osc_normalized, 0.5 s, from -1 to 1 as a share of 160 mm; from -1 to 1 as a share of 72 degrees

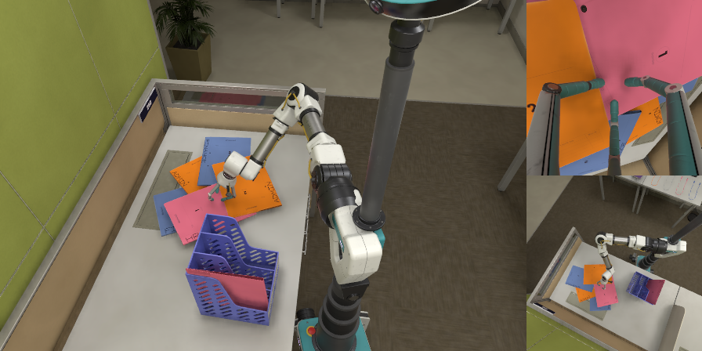R 429 -581 46, 35 -21 -91, 79 -46 41, 39, tips 0 -25 200, 23 13 199, -23 14 200. Base. Camera 330 601 1452, -7 -67 -74, -99 14 -4

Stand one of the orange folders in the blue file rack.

[0.013, -0.006, 0.026, 0.002, -0.001, -0.002, 0.52, 0.000, -0.009, 0.000, 0.000, 0.000, 0.000, 0.000, 0.000, 0.000, 0.000, 0.000, 0.000]
